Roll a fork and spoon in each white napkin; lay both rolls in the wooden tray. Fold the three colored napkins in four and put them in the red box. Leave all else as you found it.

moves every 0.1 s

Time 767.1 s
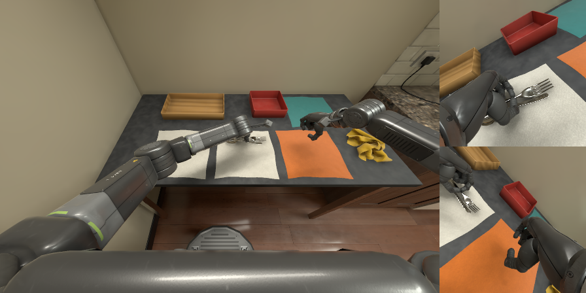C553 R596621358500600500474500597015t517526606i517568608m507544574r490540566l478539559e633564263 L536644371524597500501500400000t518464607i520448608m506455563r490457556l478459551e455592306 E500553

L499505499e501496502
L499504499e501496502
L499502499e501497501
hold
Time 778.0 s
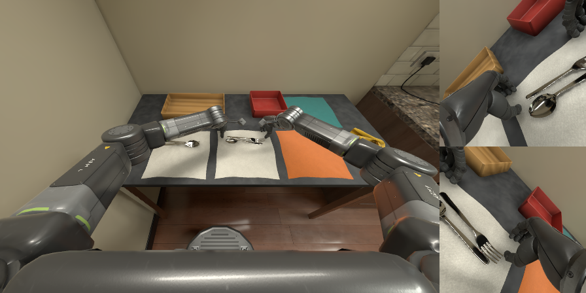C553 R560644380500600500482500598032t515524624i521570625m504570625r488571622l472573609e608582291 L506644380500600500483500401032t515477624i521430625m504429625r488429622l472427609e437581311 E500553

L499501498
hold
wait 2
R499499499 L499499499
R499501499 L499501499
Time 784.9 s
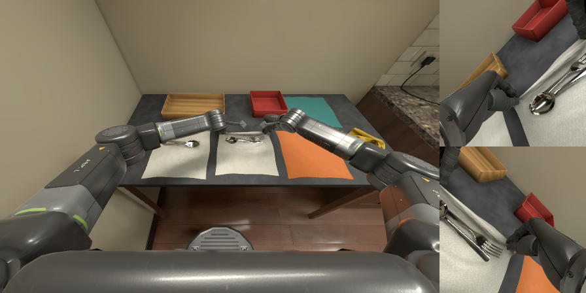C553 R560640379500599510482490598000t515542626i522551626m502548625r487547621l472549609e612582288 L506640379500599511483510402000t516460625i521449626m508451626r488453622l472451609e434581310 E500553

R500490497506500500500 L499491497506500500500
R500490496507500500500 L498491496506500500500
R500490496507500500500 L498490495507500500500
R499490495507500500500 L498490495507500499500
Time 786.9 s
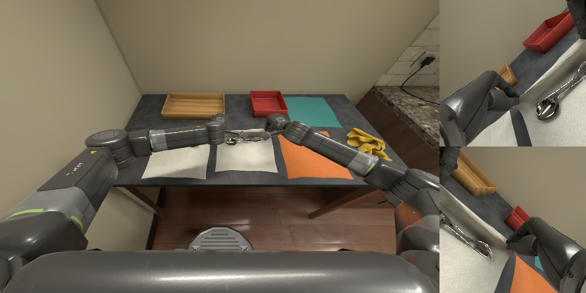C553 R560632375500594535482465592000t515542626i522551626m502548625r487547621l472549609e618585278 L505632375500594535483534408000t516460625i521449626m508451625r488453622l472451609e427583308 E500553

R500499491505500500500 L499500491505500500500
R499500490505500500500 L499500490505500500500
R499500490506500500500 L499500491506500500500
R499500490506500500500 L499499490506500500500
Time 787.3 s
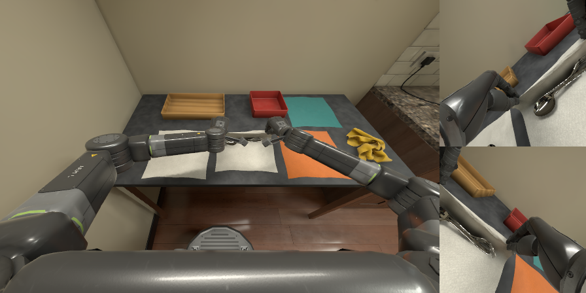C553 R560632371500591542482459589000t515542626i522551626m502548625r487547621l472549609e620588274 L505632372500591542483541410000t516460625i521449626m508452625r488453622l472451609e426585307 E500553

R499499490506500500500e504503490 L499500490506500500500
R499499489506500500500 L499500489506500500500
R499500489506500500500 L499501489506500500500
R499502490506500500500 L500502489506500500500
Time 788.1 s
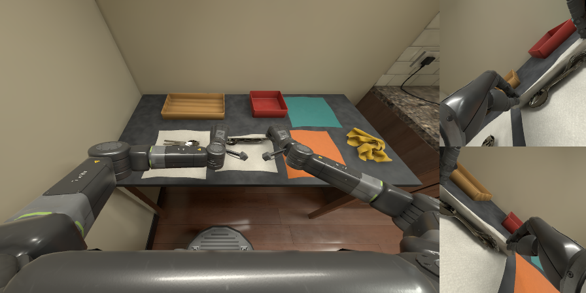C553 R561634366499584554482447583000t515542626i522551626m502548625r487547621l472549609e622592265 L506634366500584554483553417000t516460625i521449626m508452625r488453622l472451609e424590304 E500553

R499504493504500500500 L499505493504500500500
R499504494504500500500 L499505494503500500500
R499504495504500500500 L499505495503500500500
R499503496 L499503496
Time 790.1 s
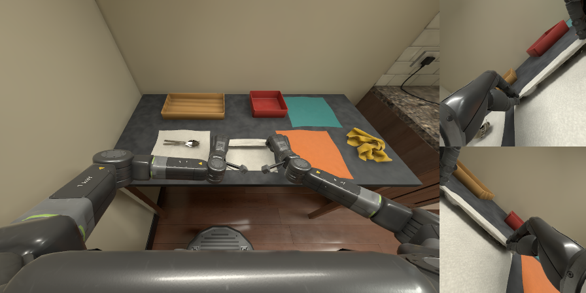C553 R560640358499582558482443580000t515542626i522551626m502548625r487547621l472549609e622597258 L506640358500582557483557419000t516461625i521449626m508452625r488453622l472451609e425596301 E500553

R499504495 L499504495
R499503496 L499503495499500500500
R499503496499500499500 L499503496
L499502497499500500500
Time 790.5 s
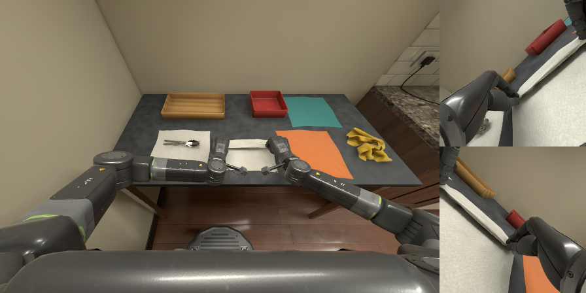C553 R560642357500583556482445581000t515542626i522551626m502548625r487547621l472549609e622597258 L506642356500583556483556419000t516461625i521449626m508452625r488453622l472451609e425597300 E500553

hold
hold
hold
R499499500498500500500 L499499500498500500500
R499500500496500500500 L499499501496500500500
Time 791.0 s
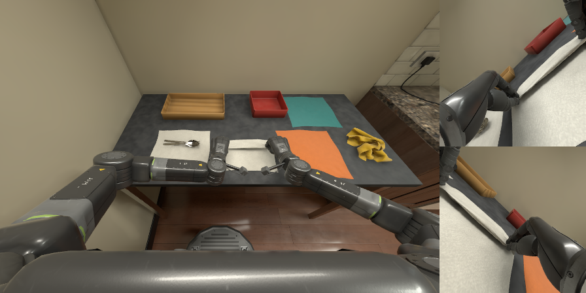C553 R560642357500583555482445582000t515542626i522551626m502548625r487547621l472549609e622597258 L506642356500583555483554418000t516460625i521449626m508452625r488453622l472451609e425597300 E500553

R499500501494500500500 L499500502494500500500
R499501502493500500500 L499500502493500500500
R500500502493500500500e502490511 L499501502493500500500
R500500502493500500500 L499500502493500500500
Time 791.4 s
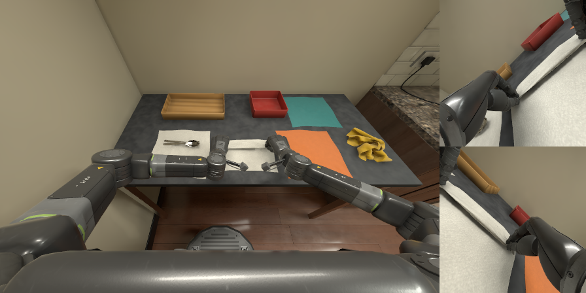C553 R560643357500588547482454587000t515542626i522551626m502548625r487547621l472549609e622594261 L506643357500588547483546413000t516460625i521449626m508452625r488453622l472451609e424595301 E500553

R499500501493500500500 L499500501493500500500
R498500501494500500500 L499499501494500500500
L499500500
R499499499
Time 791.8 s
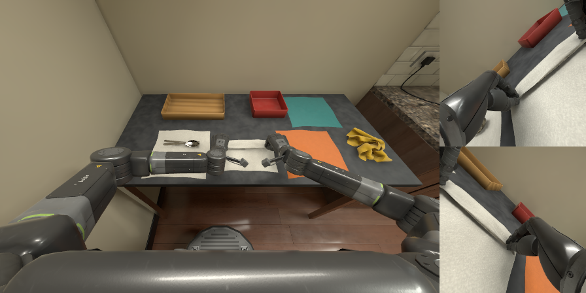C553 R560644358500591541482459590000t515542626i522551626m502548625r487547621l472549609e622592264 L506644357499591541483540410000t516460625i521449626m508452625r488453622l472451609e424594302 E500553

Rt505540480
R499499499500500500500
hold
hold
R499498499499500500500t504536483i497480491m503492496r500502500l500502500 L499498499499500500500t503466483i498518492m497509495r500499500l500498500
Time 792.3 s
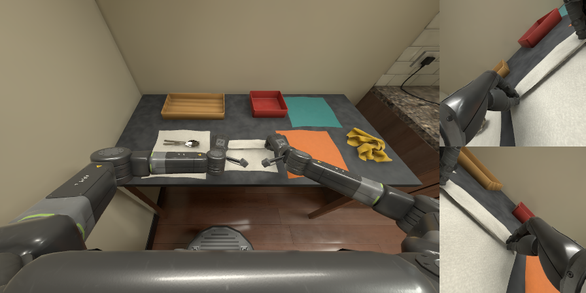C553 R560644358500591541482460590000t515542626i522551626m502548625r487547621l472549609e622592264 L506644357499591541483540410000t516460625i521449626m508452625r488453622l472451609e424594302 E500553

R499497499498500500500t502516493i498494497m502502498r500509501l500506500 L499498499498500500500t501484492i499504497m497498498r499492500l499491501
R500497500497500500500t501492498i499510499m500516501r499516501l499515501 L499497500497500500500t499505498i500489500m498485501r500484500l499485501
R500497500497500500500t500484499i500515499m500514500r500519501l500516500 L499498500497500499500t499514499i500484499m500486500r500483500l500486500
R500498499497500500500t501481499i500516499m501515500r500512499 L499498499497500499500t500517500i500484499m499484500l501487499
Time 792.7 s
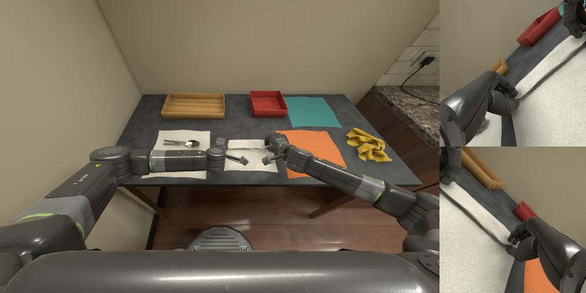C553 R560644358499593538482463591009t515537624i521560625m503561626r487562622l472563610e623591266 L506643357500593538483537409009t515464623i521440625m504440625r487438622l472437610e424593302 E500553

R499497499497500500500t500488500i500509500m501507499r501506499l501507499 L499498499497500500500t500511501i500492500m499492500r500494500l501493499
R499497499497500500500t500496500i500502500 L499497499497500500500t500503500e501494504
R499497499497500499500 L499497500497500500500
R499498500497500499500t500501500 L499498500497500500500t500499500i500501500
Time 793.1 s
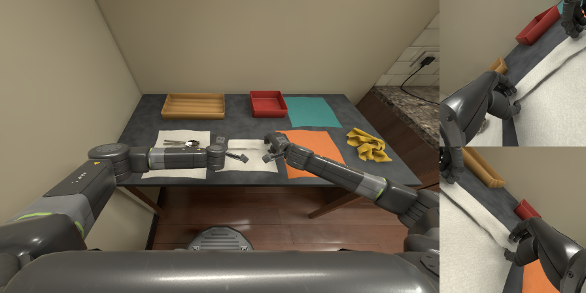C553 R560643357500594533482467593028t515525624i521568625m504568625r488568621l473569609e623589267 L506643357500594533483533407027t515474624i521432625m504432625r487432622l472430609e424592303 E500553

R498497500497500500500i500499500 L499498499497500500500
hold
R499498499
hold
hold
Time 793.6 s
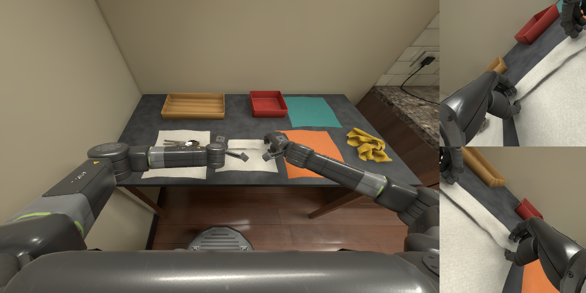C553 R560643357500595531482469594027t515526624i521567625m504568625r488568621l473570609e623588268 L506643357500595531483531406026t515474624i521433625m504432625r487432622l472430609e424591303 E500553

R500494499498500500500 L499494499498500500500
R500489499497500500500 L499490499496500500500
R500485498495500500500 L498486499495500500500
R500485497494500500500 L498485497495500500500
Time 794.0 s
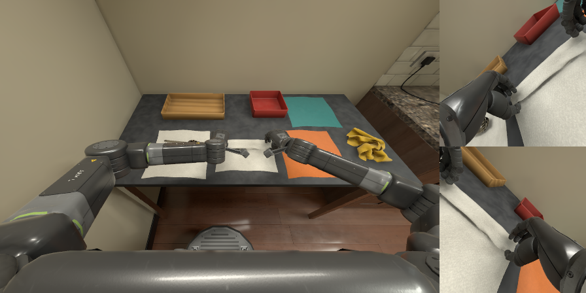C553 R561639357500596526482474595027t515526624i521567625m504568625r488568621l473570609e624586269 L506639356500597526483526405026t515474624i521433625m504432625r487432622l472430609e424589304 E500553

R500485495494500500500 L498485495494500500500
R499485493494500500500 L498485494494500500500
R499486490495500500500 L498486491495500500500
R500487489496500499500 L498487488496500500500
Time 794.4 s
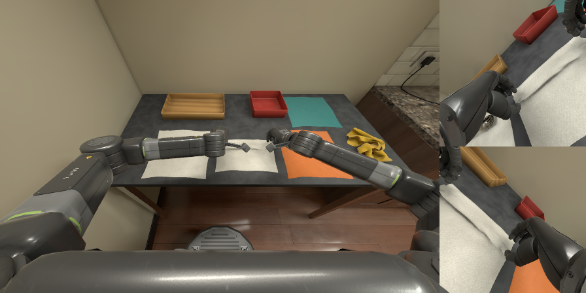C553 R561634354500598519482481597027t515526624i521567625m504568625r488568621l473570609e625582270 L505634353500598519483519403026t515474624i521433625m504432625r487432622l472430609e423586305 E500553

R499489487497500499500 L498489487497500500500e497493502
R499491486497500500500 L498491486497500500500
R499493486497500500500 L498494487497500500500
R500495487497500500500 L499496488497500500500
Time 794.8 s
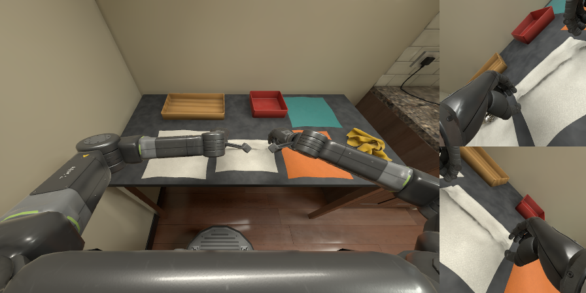C553 R561631349500599515482485597027t515526624i521567625m504568625r488568621l473570609e627580268 L505631349500599515483515403026t515474624i521433625m504432625r487432622l472430609e422585306 E500553

R499497492 L499497492
R499498496
hold
hold
hold
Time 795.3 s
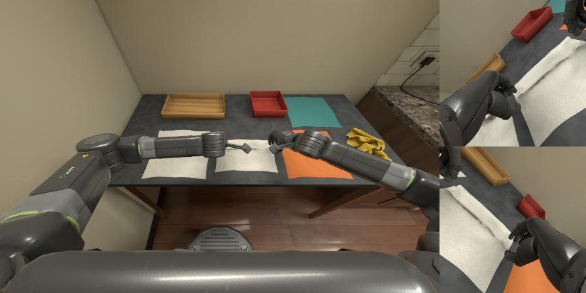C553 R561631347500599514482486597027t515526624i521567625m504568625r488568621l473570609e627579268 L505631347500599514483514402026t515474624i521433625m504432625r487432622l472430609e421585306 E500553

R498500494499500500500t500504500i500497500m500496500r500496500l500497500 L499500494499500500500t500499500i500501500m500501500r500503500l500503500
R497501489498500500500t501507499m500499500 L499501489498500500500t501492498i500504499m501503499
R497502485498500500500t500501500i500499500m500499500r500499500l500498500 L499502486498500500500t500499500i500501500m500502500l500502500
R497503483497500500500t500504499i500498499m500499500r500499500l500499500 L499503484497500500500t500496500i500502500m500501500r500501500l500501500
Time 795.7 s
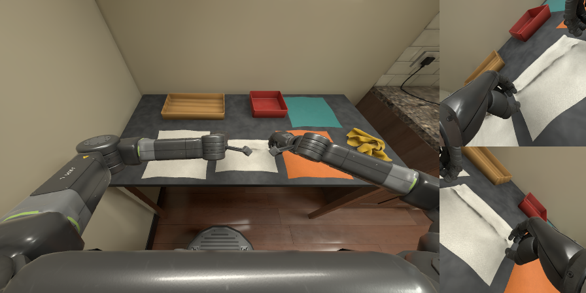C553 R560632343500599512482488598020t515530624i521565625m504566625r488565621l472567609e628579267 L505632343500599512483511402021t515470624i521435625m504434625r487435622l472433609e421585305 E500553

R496505482497500500500t501515495i499491497m500495498 L498506483497500500500t501485496i500508498m500504499
R496507482496500500500t500499500i500501500m500501500 L498508483496500500500t500501500i500499500m501500500
R496509482496500500500t501507498i500497499m500498499 L499509484496500500500t501492498i500504499m500504499e499504498
R497510484496500500500t499491503i500504502m500500501 L499510485496500500500t499508503i500497502m500500501e500504498
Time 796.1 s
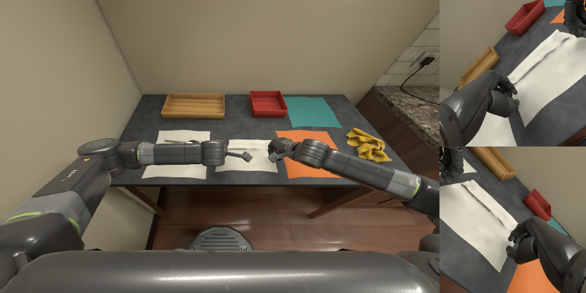C553 R559635336500600507482494598010t516537622i521561624m504564624r488564621l472566609e629579265 L505635337500600506483506402010t516463622i521439624m504437624r487436622l472433609e421588304 E500553

R498511486496500500500t500502500i500499500 L499511487496500500500t500497500i500502500m500501500e500504498
R499512488496500500500t501512496i500494498m500497499 L499512488496500500500t499507502i500498501m500499501
R499511490496500500500t500496502i500501501m500500501e500499500 L499511491496500499500
R499510492497500500500t499491503m500501501 L499510493
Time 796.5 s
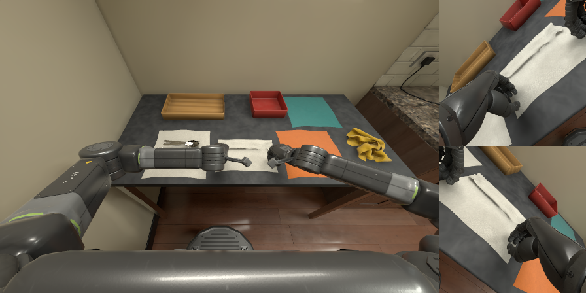C553 R559640332500600501482499598009t516537623i521561625m504563625r488564621l472566609e629580264 L505640333500600501483501401017t515469624i521437625m504436626r487436622l472433609e421590303 E500553

Rt499489503 L499506496498500500500
R499502498
hold
hold
hold
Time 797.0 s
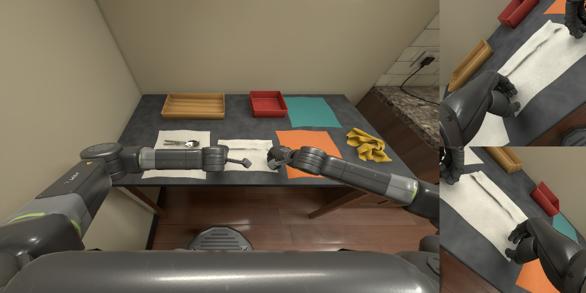C553 R559641331499600500482500598018t515530624i521563626m504563625r488564621l472566609e629580264 L505641332500600500483500401018t515470625i521437625m504436626r487436622l472433609e421590303 E500553

R498502500 L499502500
R498505500 L499506500
R499508501 L499508500
R500507501 L499507501
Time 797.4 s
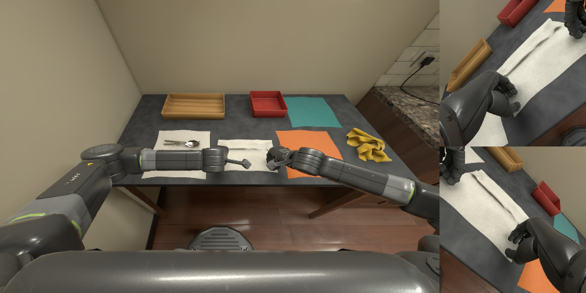C553 R559643332499600500482500598018t515530624i521563626m504563625r488564621l472566609e628581264 L505643332500600500483500401018t515470625i521437625m504436626r487436622l472433609e421591302 E500553

R500505500 L499504500
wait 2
L499499500
hold
L499500500
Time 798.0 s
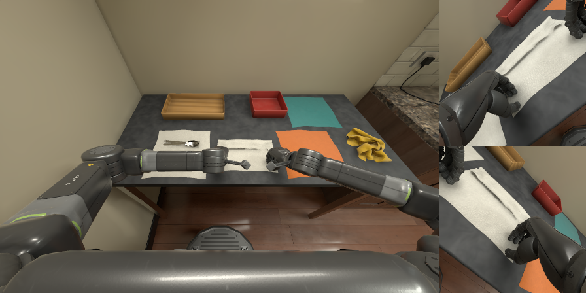C553 R559645332500600500482499598018t515530624i521563626m504563625r488564621l472566609e628581264 L505645333500600500483500401018t515470625i521437625m504436626r487436622l472433609e421592302 E500553

R499501500 L500501499
R499502500 L500502499
R499502499 L499502499
R499502499 L499502500
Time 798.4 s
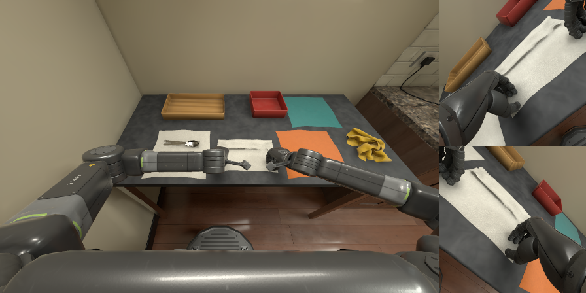C553 R559645332499600501482499598018t515530624i521563626m504563625r488564621l472566609e628582264 L505645333500600500483500401018t515470625i521437625m504436626r487436622l472433609e421592302 E500553

R499503499i500501500 L499503500
Li500499500
R499502499i501501500
Rt501499500
Lm500499500
hold
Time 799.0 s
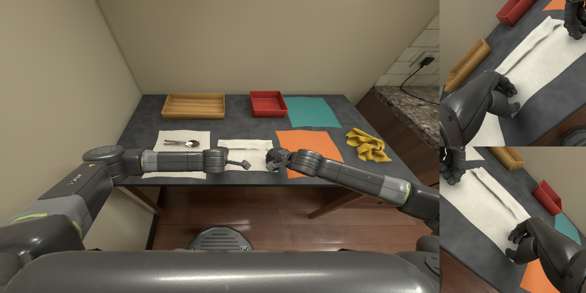C553 R559645332499600501482499598018t515531624i521563625m504564625r488564621l472566609e628582264 L505645333500600500483500401019t514470625i521437625m504437625r487436622l472433609e421592302 E500553

Ri500501500 Lt501500500
Rt501498501
Rt501501501i500498500m500497500r500498500l500498500 L498502499t501496500i500502500m500503500r500503500l500503500
Rt501503500i500496500m500495500r500496500l500495500 Lt501495500i500504500m500505500r500505500l500505500
Rt501504500i500495500m500495500r500496500 Lt501494500i500505500m500505500r500505500l500505500
Rt501505500i500495500m500495500r500495500l500495500 L498503500t500494500i500505500m500505500r500506500l500505500
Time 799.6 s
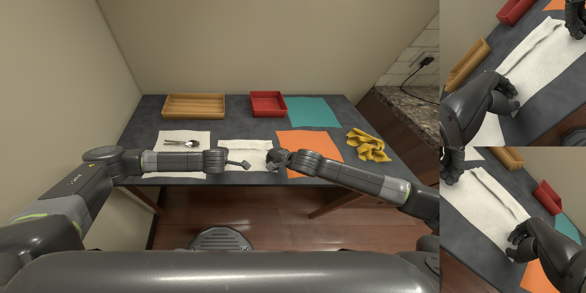C553 R559645332499600501482499598012t515533624i521559625m504559625r488560621l472562609e628582264 L505645333500600500483500401011t515466625i521441625m504441625r487441622l472439609e421592302 E500553

Ri500495500m500495500r500495500l500495500 Lt500494500i500505500m500505500r500506500l500505500
Rt500505500i500495500m500495500r500495500l500495500 Lt500494500i500505500m500505500r500506500l501505500
Rt500505500i500495500m500495500r500495500l500495500 L498503501t500493499i500505500m500505500r500506500l501506500
Rt500505500i500494500m500495500r500495500l500495500 L498502501t500492499i500506500m500505500r500506500l500505500
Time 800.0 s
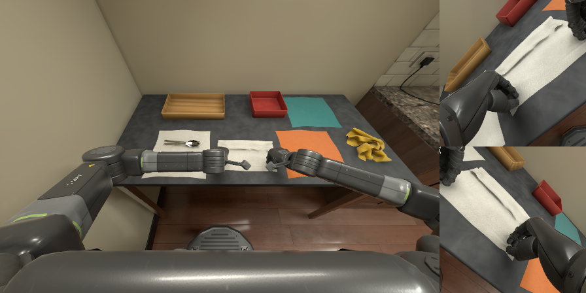C553 R559645332499600501482499598003t515537625i521554626m504553626r488555622l472556609e628582265 L505645333500600500483500401001t515462625i521446626m504447626r487447622l473444609e421592302 E500553

R500502501t500506500i500494500m500494500r500495500l501495500 Lt500492499i500506499m500506499r500506500l500505500
Rt500506500i500494499m500494500r500495500l501495500 Li500506499m500506500l500505500
R500502500t500507500r500495500 Lt500494499i500503499m500502500
Ri499498499m500498499r500497500 L498503500t502485494i499510496m500503498
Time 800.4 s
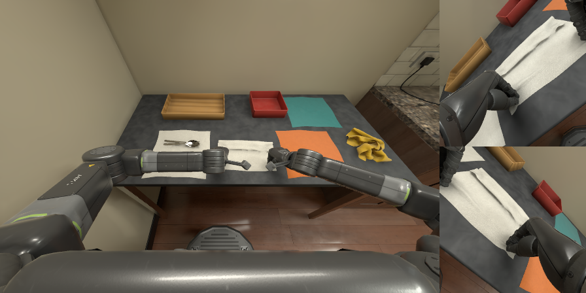C553 R559645332499600501482499598000t515539626i522549625m504548627r488548622l473550609e628582264 L505645333500600500483500401000t515459626i521450626m504452626r487453622l472451609e421592302 E500553

Rt502518494i498492497m500495497l500499500 Lt503471487i498516493m501507496
Rt503532486i498486493m501491495 Lt505462480i497520490m501509494
R500502500t506541479i498481490m501488493 L498502501
hold
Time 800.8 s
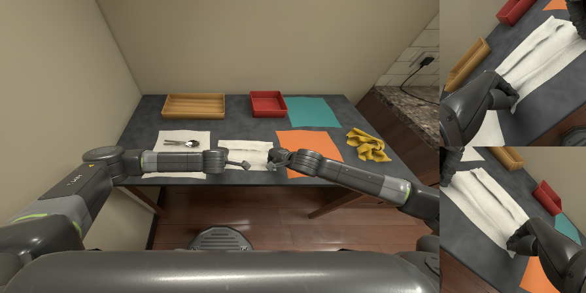C553 R559645332499600501482499598000t515542626i521548625m506549626r488547622l473549609e628582264 L505646333500600500483500401000t513454624i522451625m503453624r487453622l472451609e421593302 E500553

hold
Rm499488493 L499502500
hold
hold
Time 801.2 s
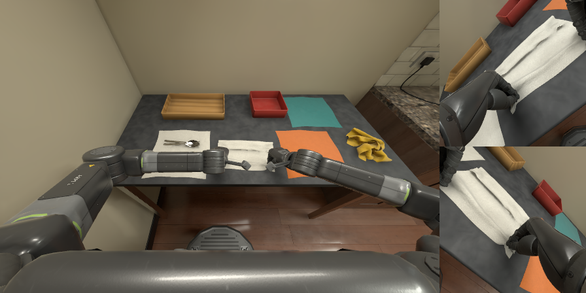C553 R559645332499600501482499598000t512547624i521548625m503546625r488547622l473549609e628582264 L505646333500600500483500401000t513453624i522451625m503452624r487453622l472451609e421593302 E500553

Rt507535482 L498503500
Rm502491495
hold
hold
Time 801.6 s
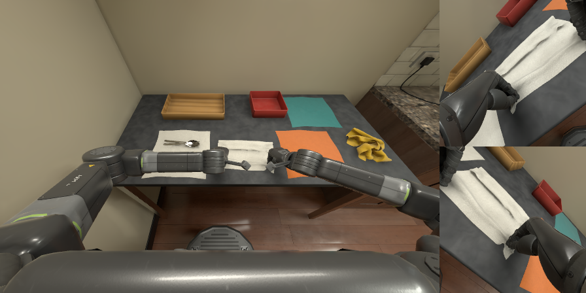C553 R559645332500600501482499598000t514548624i522549625m506547625r488547622l473549609e628582264 L505646333500600500483500401000t513453624i522451625m503452624r487453622l472451609e421593302 E500553

R499501500
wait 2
R499498501 L499499501
R499494501 L499495501
R499491502 L499492502
R500490502 L499490502t506470483
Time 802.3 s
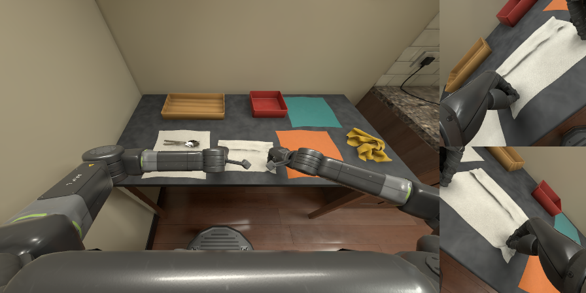C553 R559644332499600500482500598000t515548624i522550626m507547625r488547622l473549609e628581264 L505644333500600500483500401000t513451623i522451625m503452624r487453622l472451609e421592302 E500553

R500489502 L498489502
R500489501 L499489501
R499490501 L499489501t502506501i499499500m501497501r500496500l500497500
R499490502t500495500i499500500m497503500r500504500l500504500 L499490501l500496500
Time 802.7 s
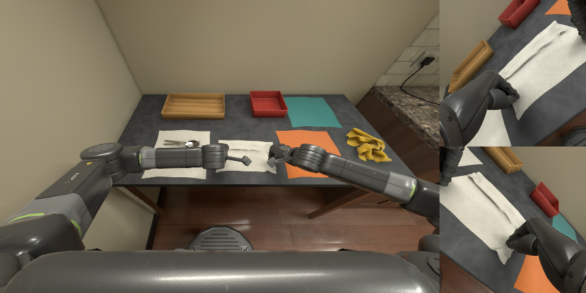C553 R559640333499600500482499598000t515548624i522550626m507547625r488547622l473549609e628580265 L505640334500600500483500401000t513452623i522449626m503452625r487453622l472451609e421590303 E500553

R499490502 L499490502t502501500i499502499m501499500
R500491501t501496500i499500500m498503501 L499490502t503480492i498513495m501504498
R500494500t502501499i499497499m499502501 Lt503482493i498512495
Rt502502499i500497499 Lt501493497i499506497m500501499
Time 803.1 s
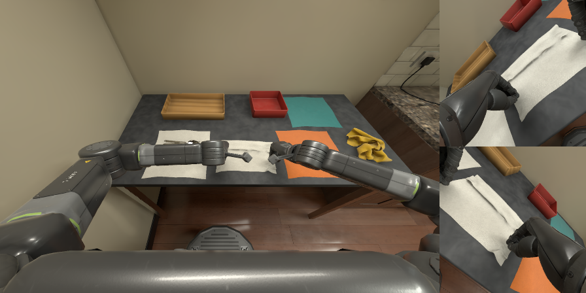C553 R559637334500600500482499598000t514545623i522552626m504549625r488551622l472553609e629579265 L505637335500600500483500401000t514452623i522448626m504451625r487449622l472447609e421589303 E500553

Rt501498500i500499500m499503501 L499499499t501502500i500502499m499499500
Lt500503500
Rt501498500 Lt500501499
Li500503499
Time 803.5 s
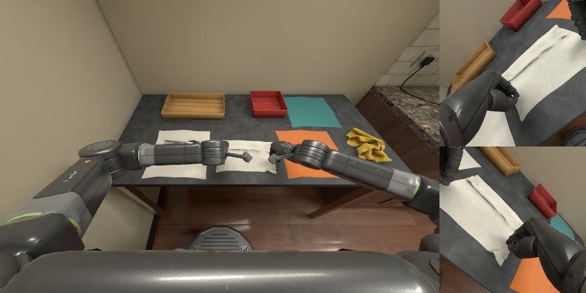C553 R559637334500600500482499598000t513543623i522551626m503551626r488551622l472553609e629579265 L505637335500600500483500401000t514455623i522447626m503450625r487449622l472447609e421589304 E500553

Rt502501499
Rt502502499m500499500
Rm500499499
hold
Rt502497500i501505501m500503500r499504500l499504501 L499500499t500504501i500498501m499495502r500496500l500496500
R499500499t502487501i501508501m499511501r500508500l499509501 L499501499t500515501i501488501m499489501r500489500l499492500
R498502499t502480500i502520501m500518501r500518500l500516500 L500502500t500521501i500482500m500483501r500485500l500484500
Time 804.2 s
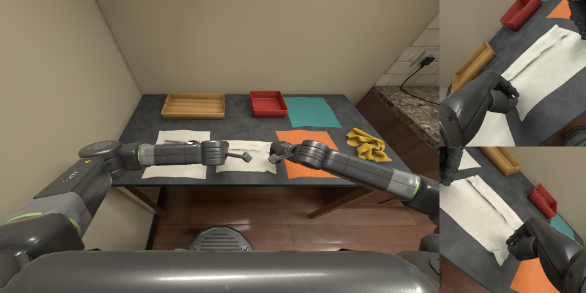C553 R559637334499600500482499598000t514539623i522552626m503555626r487555622l472557610e629579265 L505637335500600500483500401001t514460623i523444627m503445626r487445622l472444609e421589303 E500553

R498503499t501483500i500520501m501513499l501512499 L500502500t500518501i500482501m501486500r501490499l500485500
R499503499t500490500i499515499m501509499r500510500l501507499 L500503499t500510500i499491499m501490500r500490500
R499503499t500497501i499505499l500505500 L499504499i499498499r500494500l501495500
R499503499 L499504499t501500500
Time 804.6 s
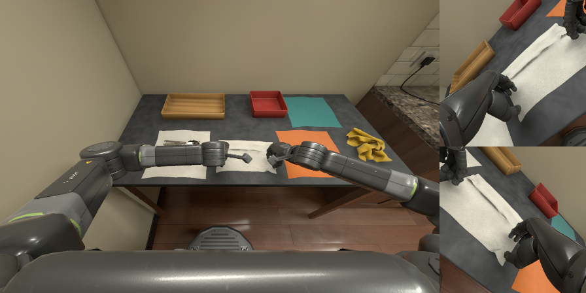C553 R559639334499600500482500598034t515522624i522571627m503570625r487570622l472570609e628580265 L505639335500600500483500401033t514477624i522429626m503430626r487431622l472429609e421590303 E500553

R498503499i500499499 L499503500
R498503499 L499503500
R498503499 L500503500i499501499m501501499
R499503499t500501500i499500500m501499500 L500503499
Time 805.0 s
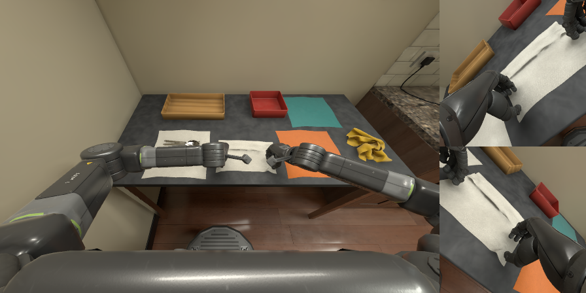C553 R559641334500600500482500598033t515523624i522570626m503571625r487570622l472572610e628580265 L505641335500600500483500401032t515477624i522429626m504430626r487430622l473428610e421591303 E500553

R499502499 L499502499
L499501499
hold
hold
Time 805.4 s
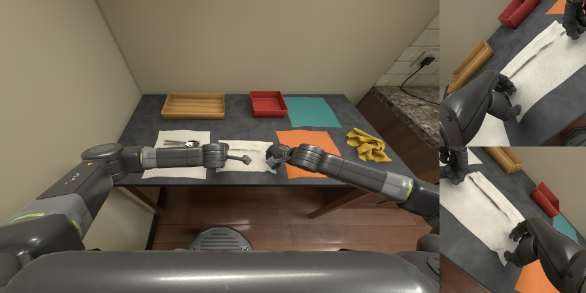C553 R559641334500600500482500598032t515523624i521570626m504570625r487570622l472572610e628581265 L505641335500600500483500401032t515477624i521430625m504430625r487430622l473428610e421591303 E500553

hold
R499502499 L499502499
R499505499 L499505499e500500500
R499508499 L499508499e500501500
R499507500 L499507499
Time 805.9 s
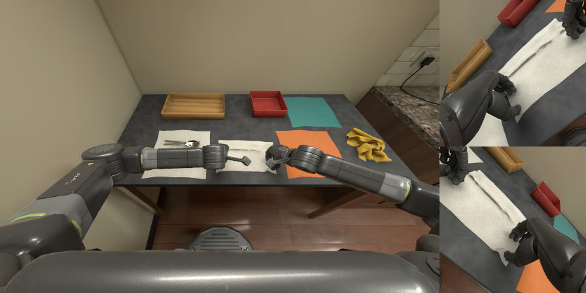C553 R559643334499600500482499598032t515523624i521570626m504570625r487570622l472572610e628582265 L505643335500600500483500401032t515477624i521430625m504430625r487430622l473428610e421591302 E500553

L499504499
R499501499
hold
hold
